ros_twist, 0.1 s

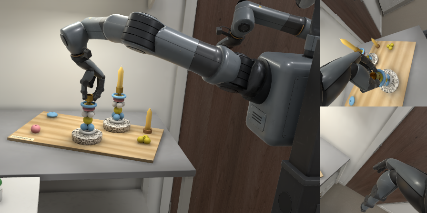R 498 87 1091, 0 0 -100, 100 0 0, 96, tips 17 -13 122, 29 106 123, 6 107 125, -18 107 121. L 405 597 978, -11 16 -98, -53 82 20, 21, tips 17 -27 123, 25 -64 124, 6 -65 124, -13 -42 57. Base. Camera -884 686 1382, 92 -25 -31, -22 -97 11

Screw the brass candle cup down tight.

right_twist: {linear: {x: 0.000, y: 0.000, z: 0.000}, angular: {x: 0.00, y: 0.00, z: 0.00}}
right_gripper: {position: 0.096}
right_thumb: {thumb_x: 0.000, thumb_y: 0.000, thumb_z: 0.000}
right_index: {index_x: 0.000, index_y: 0.000, index_z: 0.000}
right_middle: {middle_x: 0.000, middle_y: 0.000, middle_z: 0.000}
right_ring: {ring_x: 0.000, ring_y: 0.000, ring_z: 0.000}
left_twist: {linear: {x: 0.000, y: 0.000, z: 0.000}, angular: {x: -0.03, y: -0.01, z: -2.19}}
left_gripper: {position: 0.006}
left_thumb: {thumb_x: 0.000, thumb_y: 0.000, thumb_z: 0.000}
left_index: {index_x: 0.000, index_y: 0.000, index_z: 0.000}
left_middle: {middle_x: 0.000, middle_y: 0.000, middle_z: 0.000}
left_ring: {ring_x: 0.000, ring_y: 0.000, ring_z: 0.000}
cmd_vel: {linear: {x: 0.000, y: 0.000}, angular: {z: 0.00}}
